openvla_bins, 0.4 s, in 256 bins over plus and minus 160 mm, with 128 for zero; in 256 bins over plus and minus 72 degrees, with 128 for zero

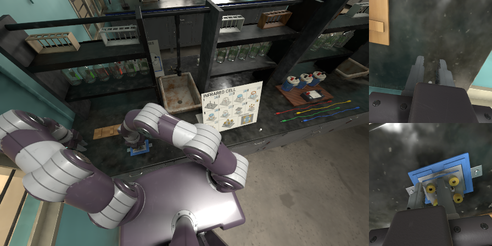R -275 149 772, 0 53 84, -100 8 -6, 23. L -584 138 710, 1 54 84, 26 81 -53, 24. Base. Camera 786, 0 -54 -84

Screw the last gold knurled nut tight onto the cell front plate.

128 128 128 128 104 90 28 128 128 128 128 128 128 65 128 128 128
